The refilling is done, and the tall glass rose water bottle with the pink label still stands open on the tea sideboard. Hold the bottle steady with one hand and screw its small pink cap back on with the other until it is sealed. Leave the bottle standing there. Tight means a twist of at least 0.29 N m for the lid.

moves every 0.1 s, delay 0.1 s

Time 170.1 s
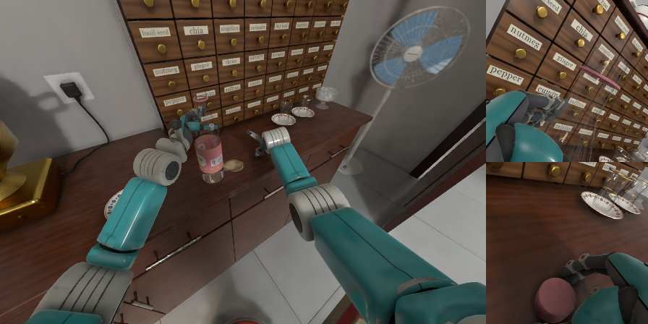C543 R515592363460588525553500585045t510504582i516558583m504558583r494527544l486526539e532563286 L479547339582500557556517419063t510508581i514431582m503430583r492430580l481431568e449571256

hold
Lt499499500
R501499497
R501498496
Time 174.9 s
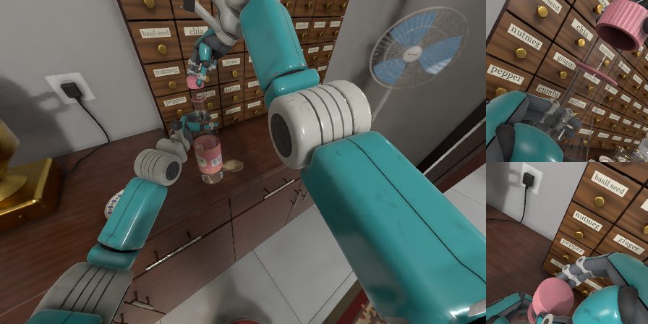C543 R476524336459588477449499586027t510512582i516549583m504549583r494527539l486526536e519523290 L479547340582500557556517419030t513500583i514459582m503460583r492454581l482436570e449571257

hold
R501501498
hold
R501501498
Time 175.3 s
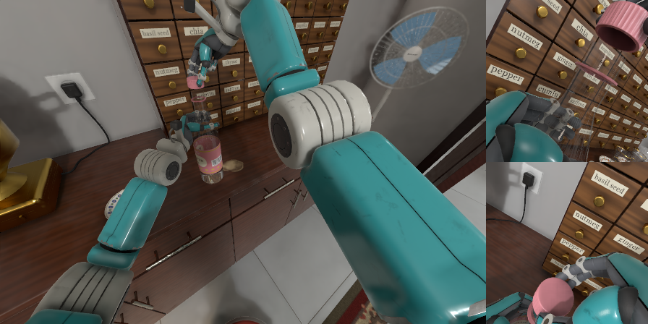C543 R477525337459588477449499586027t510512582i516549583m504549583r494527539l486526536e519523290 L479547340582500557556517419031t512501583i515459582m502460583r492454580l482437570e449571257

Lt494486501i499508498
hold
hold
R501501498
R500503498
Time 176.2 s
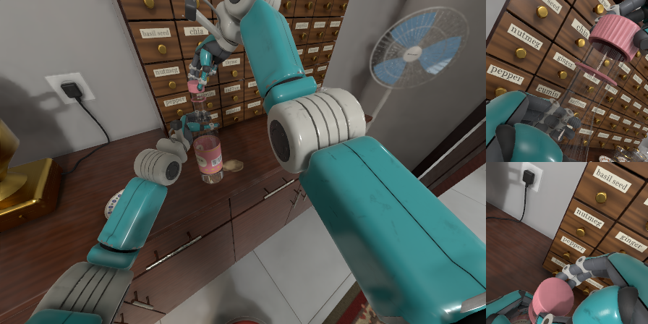C543 R476527337459588477449499586027t510512582i516549583m504549583r494527539l486526536e519526290 L479547340582500557556517419032t511501583i514458583m502460583r492454580l482436570e449571257

R501506498 Lt494487501
R501503498499502500500
R501501497499513500500
R501501496500526500500e504518504
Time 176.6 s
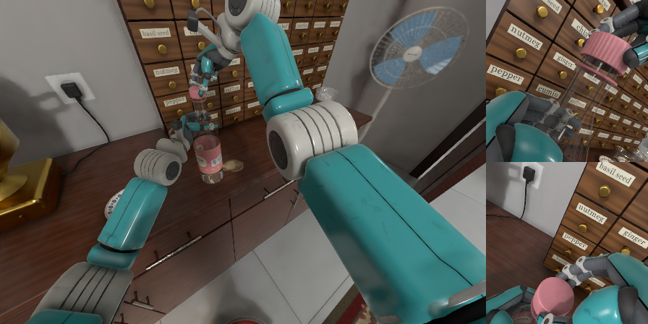C543 R476529337459588476450500587027t510513582i516550583m504549583r494527539l486526536e519529291 L479547340582500557556517419033t511502583i514459583m502460583r492454580l482436570e449571257

R501501496500532500500e510515504
R501501496500533500500e510506503 L501501499i499507498m501504498l500499500
R501501496500533500500e507499502
R500501496500533500500e502493501
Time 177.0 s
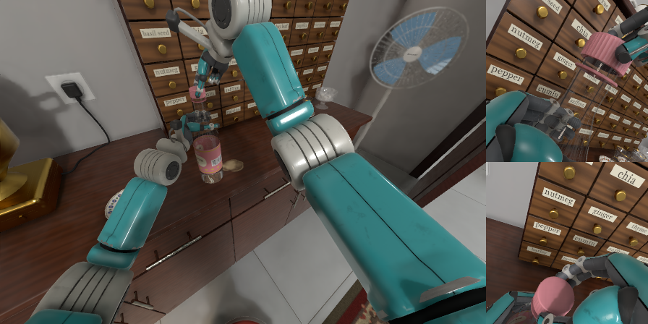C543 R477530336453588495490500599027t510513582i516549583m505549583r494527539l486526536e522535292 L479547340582500557556517419033t510502583i514459582m503460583r492454580l482436570e449571257

R500501496500534500500t502508499i499496499r500501499l500501499e500489499
R500501496500534500500e495483498
R500501497500534500500e489481495 Le500498502
R500500497500534500500 Lt497487501m500503499
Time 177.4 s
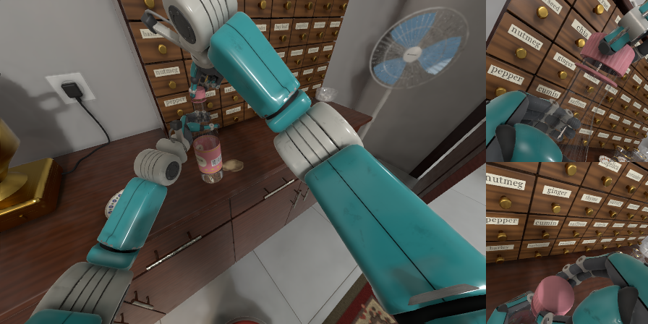C543 R477530336456588518537500593026t511513582i516550583m505549583r494527539l486527535e523531292 L479547340582500557556517419033t510502583i513459582m503461583r492454580l482435570e448571257

R500500497500534500500
R499501497500532500500
R500500498500523500500
R501500498499513501500t499508498
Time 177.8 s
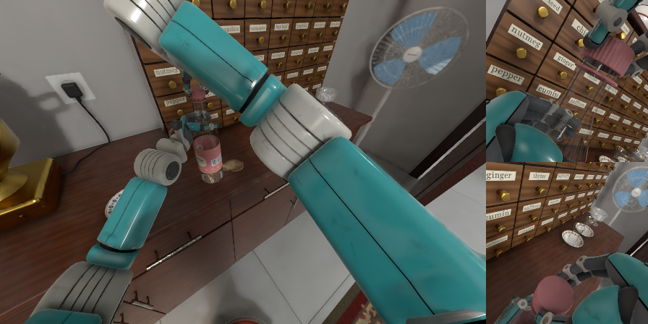C543 R476530336469588536575499566027t511513582i516550583m505549582r494527539l486527535e514525288 L479547340582500557556517419032t510501583i513458582m503460583r492454580l482435570e449571257

R501501498499508501500
R501501498500507500500
R501500499500507500500
R501500499500507500500
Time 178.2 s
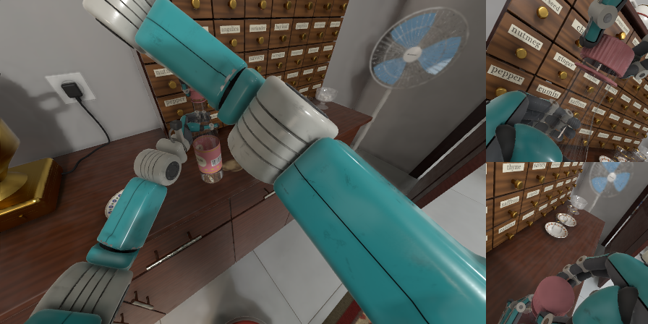C543 R476530336475588540585500553027t510513582i516550583m505549582r494527539l486527535e509522284 L479547340582500557556517419031t510501583i513459582m503460583r492454580l482435570e449571257

R500503497499507499500
R498509495497505496500 Lt498488501r501504499l499500500
R502505496498506498500e480491478
R505499498501506502500t500505500i499494499m499494499e487493486
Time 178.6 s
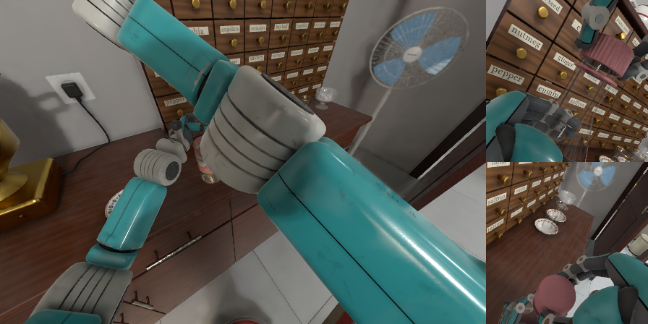C543 R476531335481589541589498545026t510514581i516551583m505550582r494527539l486527535e502519279 L479547340582500557556517419031t510501583i513459582m503460583r492454580l481435570e448571257

R504499499502504503500e494499494
Re497502499
Rt498508499m499497500
hold
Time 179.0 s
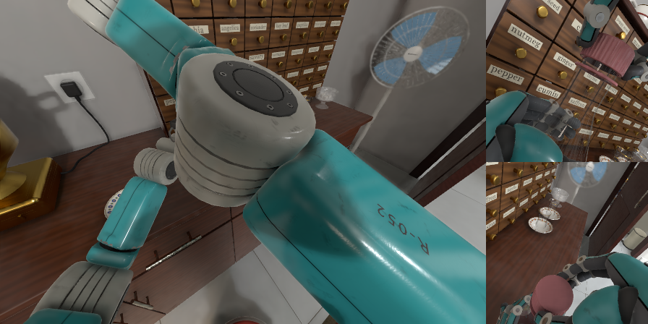C543 R476529335482588544592499540026t512512582i516549583m504548582r494527539l486527535e499516274 L479547340582500557556517419031t511500583i513459582m503460583r492454580l481435570e449570257

hold
R503500497t499505499i500497499m500498499e508502509
R503501498500499500500t500501500i500499500m500499500e511502512
R503501498t500498500i500502500m500501500e508502508 Ll501500500
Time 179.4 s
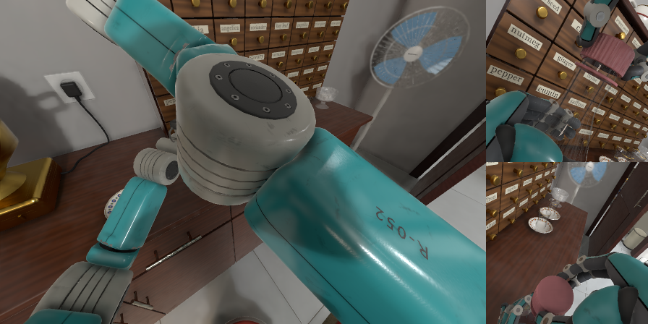C543 R476529335482588544592500540027t511512582i516549583m504548583r494527539l486527535e500516275 L479547339582500557556517419031t511500583i513459582m503460583r492454580l481435570e449571257

R502501498500498500500t500496500i500504500m500504500
Rt500494500i500507500m500508500r500500501
R501500498499497500500t500493500i500507500m500509500r500499503l500499502
R502500499499492501500t499495500m500506500
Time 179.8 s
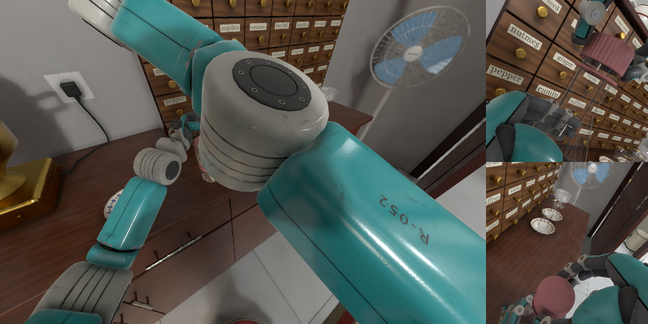C543 R476529335481588543591500541035t511508582i516554583m504553583r494527539l486527535e502516277 L479547339582500557556517419031t511500583i513458582m503460583r492454581l482435569e449570257

R503500498500487501500r500500503l500500502 Li500508498r500504499l500499500
R505501498500485500500r500500502l500500503e533498520
R503501498500484500500r500500502e526498512
R502501498500479500500
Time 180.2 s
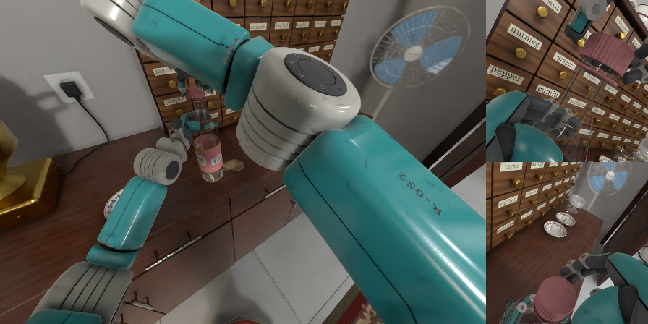C543 R476529336474588539583500555045t510504582i516558583m504558583r494527542l486526538e512516283 L479547339582500557556517419031t511500583i514458583m503460583r492454581l482434569e449570257

R502500499500471500500
R502500500500467500500
R502500500500466500500
R501500500500466500500
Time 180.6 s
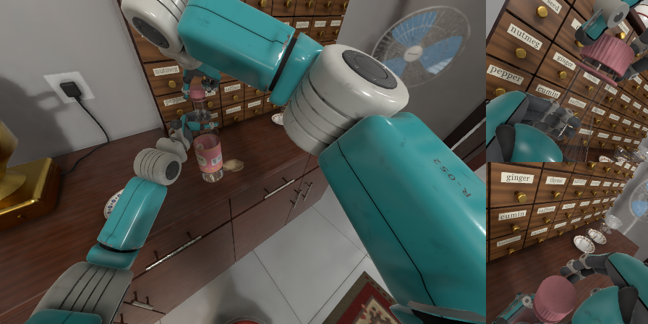C543 R476530336461588526557500582045t510503582i516558583m504559583r494527543l486526539e525517289 L479547339582500557556517419031t511500583i514458583m503460583r492454581l482434569e449571257

R501500500500466500500
R500500500500466500500
R500500501500466500500
R500500501500467500500
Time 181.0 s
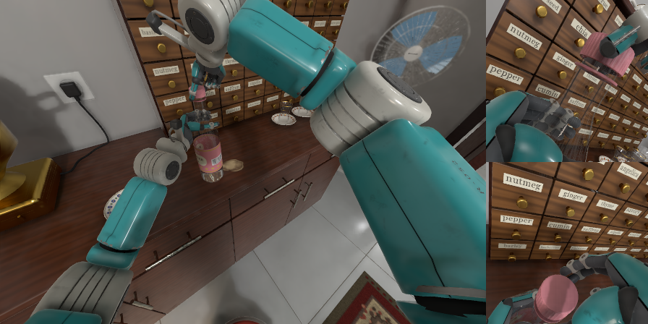C543 R476530336454588505511500599045t510503582i516558583m504559583r494527544l486526539e533521291 L479547339582500557556517419031t511500583i514458583m503460583r492454581l482434569e448571257

R500500500500466500500
R499500500500466500500 Lt498489501l499500500
R499499501500466500500
R499500499501476500500
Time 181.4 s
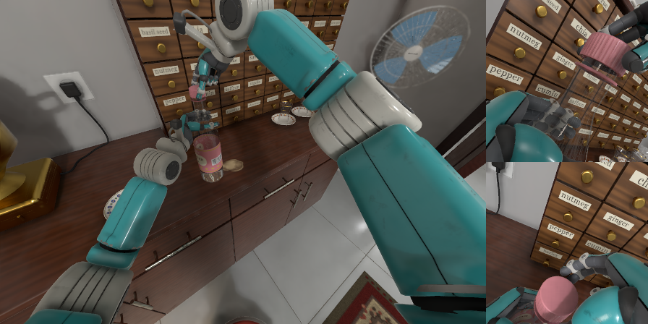C543 R476530336456588482463501593045t510503582i516558583m504559583r494527544l486526539e532523292 L479547339582500557556517419031t511500583i514458583m503460583r492454581l482434569e448571256

R500501497501489500500
R501501496
hold
hold
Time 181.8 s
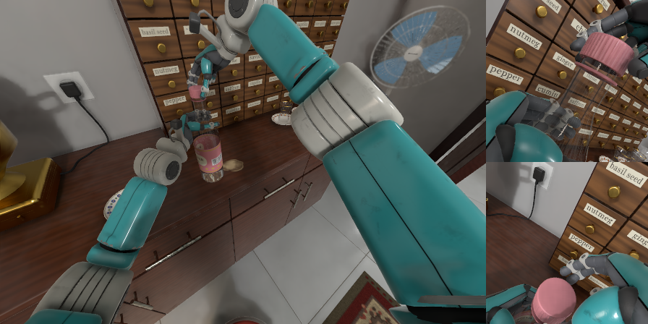C543 R476530337461588473444500583045t510503582i516558583m504559583r494527544l486526539e527521291 L479547339582500557556517419031t511500583i514458583m503460583r492454581l482434569e449571256

R501500497
Rt500502500i500497500m500498500
R501500496t500504500i500495500m500495500
Rt500504500i500494500
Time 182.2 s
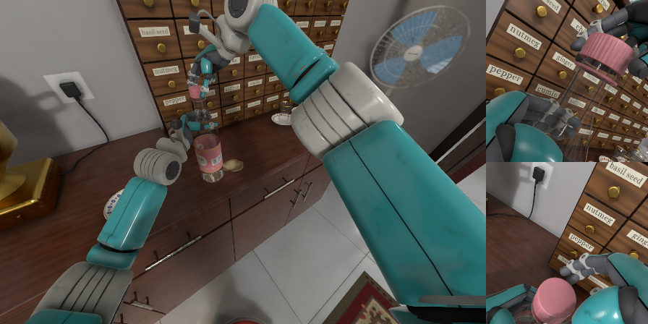C543 R476530337461588473444501583044t510504582i516558583m504558583r494527544l486526539e527521291 L479547339582500557556517419031t511500583i514458583m503460583r492454581l482434569e448571256

R501501496t500504500i500495500m500495500
Rt500504500i500495500m500495500 Ll500501500
R501500496t500504500i500495500m500495500
Rt500504500i500495500m500495500
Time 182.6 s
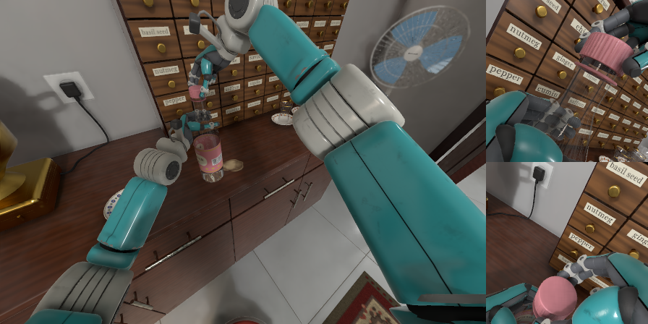C543 R476530337461588473444501583033t510509582i516551583m504552583r494527544l486526539e527522291 L479547339582500557556517419031t511500583i514458583m503460583r492454581l482435569e448571256

R500500497501501500500t500504500i500495500m500495500
R500500497t500501500i500499500m500499500 Ll500501500
R501500496500509500500t501510498i499496499m500496498r500500499
R501500495500521500500t501519495i499492498m500493497r500500498l500500498e517504503
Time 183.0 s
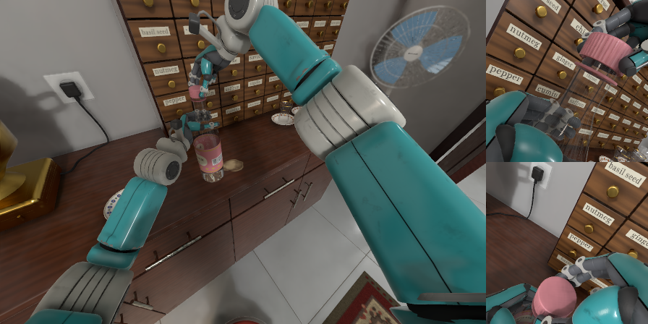C543 R476530337461589474445500583028t510510582i516548583m504548583r494527544l486526539e528522291 L479547339582500557556517419031t511500583i514458583m503460583r492454581l482436570e448571257

R502500495500528500500t502523493i499489497m500490496e519501501
R501500496500530500500t503521494m500489496r500500498l501500498
R500500496500531500500i498487497m500487496r500500498
R500500496500531500500t504521494l501500498
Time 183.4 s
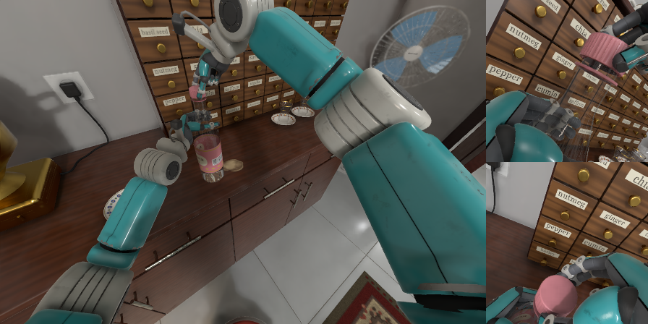C543 R476530336455589489477500597025t509513582i516548583m504548583r494527541l486526537e535522292 L479547339582500557556518419031t512500583i514458583m503460583r492454581l482436570e448571257

R500500496500530501500r500500498
R500500496500530501500
R499500496500531500500
R499500496500531500500i498487496m499488496r500500498l500500499
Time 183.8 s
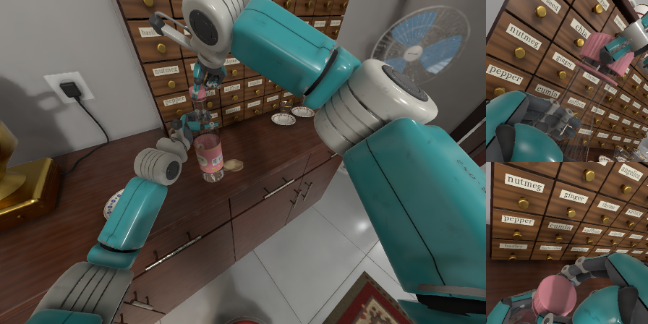C543 R477530336454588510520500598025t510513582i516548583m505548583r494526539l487526535e533520291 L479547339582500557556518419031t512500583i514458583m503460583r492454581l482436570e448571257

R499500496500530500500
R499500497500530500500
R499500497500531500500
R499500496500530500500e465494486
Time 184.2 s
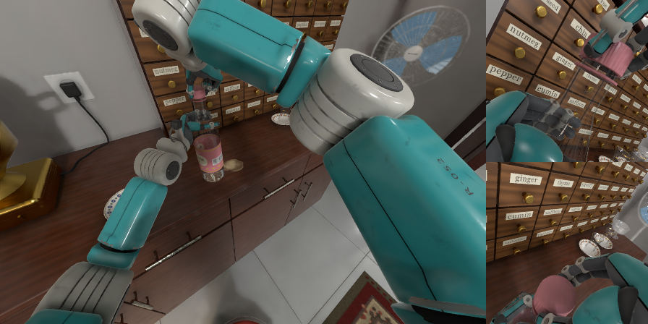C543 R477530336463588528560500580025t510512582i516547583m504547583r494526538l486526534e524518289 L479547339582500557556517419031t512500583i514458583m503460583r492454581l482436570e448571257

R499500497500525500500e466495484
R499500497500519500500
R500500498500516500500
R501500497500513500500
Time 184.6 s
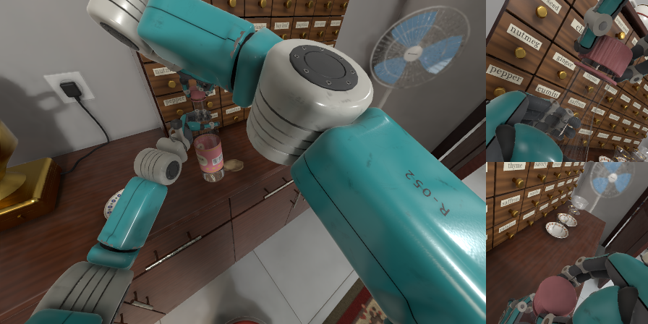C543 R476530336476588540585500552025t510512582i516547583m504547583r494526537l486526534e511516283 L479547339582500557556517419031t512500583i514458583m503460583r492454581l482436570e449571257

R502500496500508500500e467507474 Lt497488501m499502499l500499500
Rt505523493i499489497m499489496r499501500l500501499e481505483
R503500497501501501500
Lm500503499l500498499
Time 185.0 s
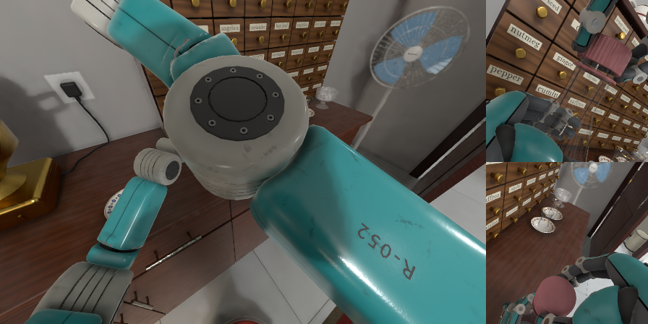C543 R476530336481589542591500542025t510512582i516547583m504547583r494527537l486527534e499517274 L479547339582500557556517419031t512500583i514458583m502460583r492454581l482435570e449571257

Ll499500500
Rt502517496i499491498m501492498r500501500
Rt501506499i500497499m500497499r500501500e511498510
R502500498500499500500t500499500i500501500m500501500r500499500e518497516 Lt496489501l500499500
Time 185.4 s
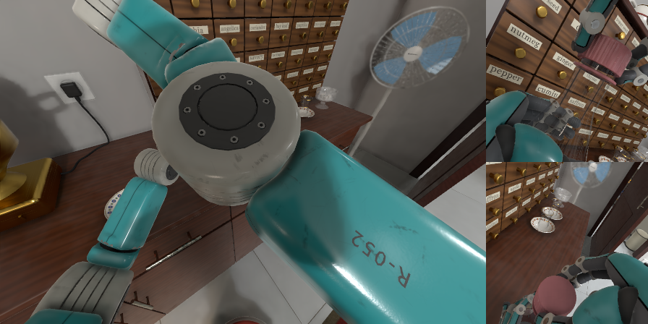C543 R476530336481588543591500541025t511512582i516547583m503547583r493527537l486527534e498518273 L479547339582500557556517419031t512500583i514458583m502460583r492454581l481435570e449571257

R503500497t500497500i500503500m499503500r500499500e523495520
Rt500495500i500505500m499505500
R503501497500498500500t500491500i500510500m500510500r500500502l500500501
R501500498500496500500t500494500m501508500l500499503
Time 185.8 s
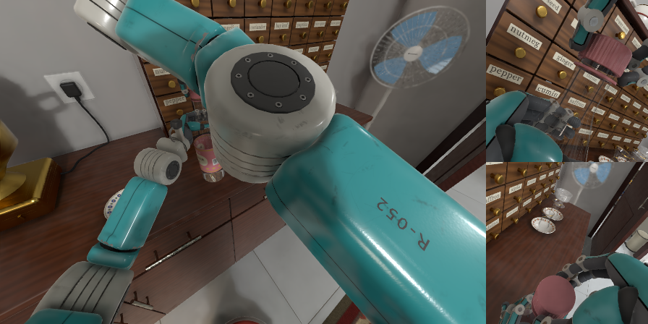C543 R476530336481588543591500542032t510508582i516551583m503550583r493527537l486527534e503516278 L479547339582500557556517419032t511501583i514458583m502460583r492454581l481434569e448571257

R502500499500488500500i499505500r500501504
R502500499500479500500r500500504l500498502
R504500498500473500500t500501500l500499503
R503500498500469500500r500499502
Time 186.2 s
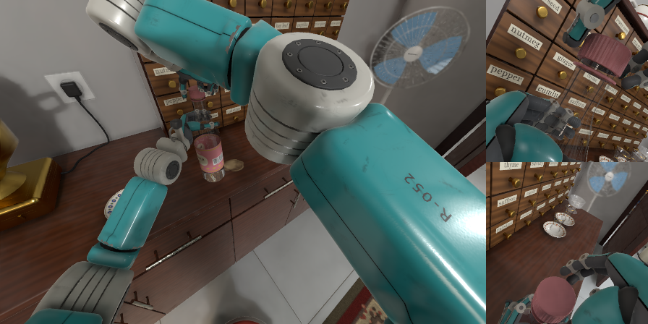C543 R477530336474588539582500557046t510503582i516559583m504558583r493527541l486526536e514514284 L479547339582500557556517419032t511501583i514458583m502460583r492454581l481434569e449571257

R501500499500467500500r500500501
R500500500500466500500
R500499500500466500500
R501499500500466500500
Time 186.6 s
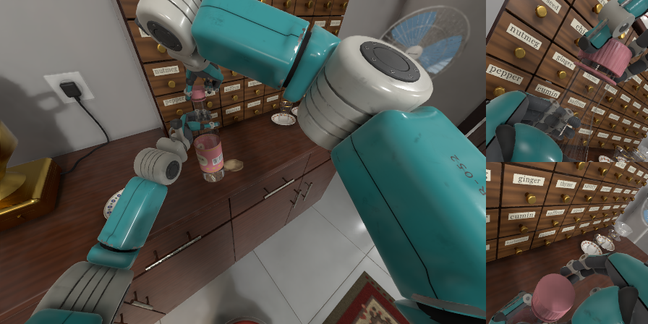C543 R477530336459588523548500588045t510503582i515559583m504558583r493527543l486525539e528516289 L479547339582500557556517419032t511501583i514458583m502460583r492454581l481434569e448571257

R500499500500466500500
R500500501500466500500 Lr500505498l500501500
R500500501500466500500
R499499500500466500500
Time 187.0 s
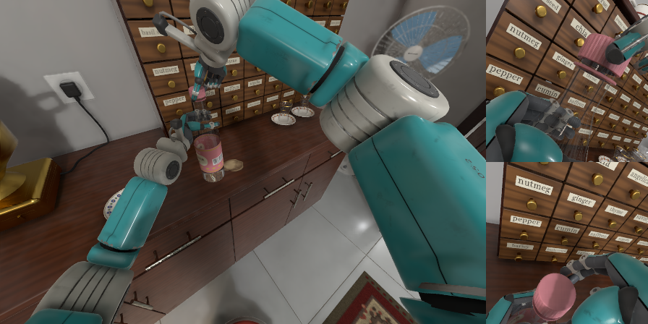C543 R477530336453588500501500600045t510503582i515559583m504558583r493527543l486525539e535520291 L479547339582500557556517419032t511501583i514458583m502460583r492454581l481435569e448571257

R499499500500466500500 Ll500501501
R498500500500466500500
R499500500500472500500
R499500498500485500500 Ll499499500
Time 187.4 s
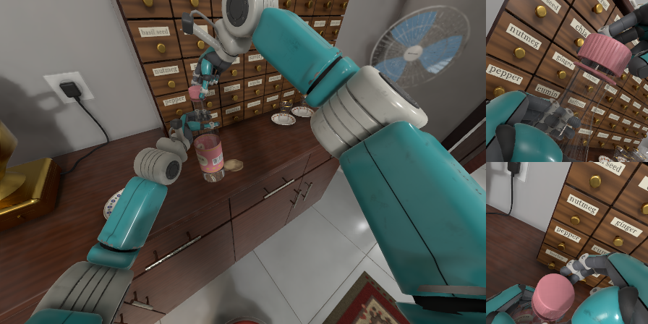C543 R477530337458588478454500589045t510503582i515559583m504558583r493527543l486525539e532522292 L479547339582500557556517419032t511501583i514458583m502460583r492454580l482436570e448571257

hold
R501500496501499499500
hold
hold
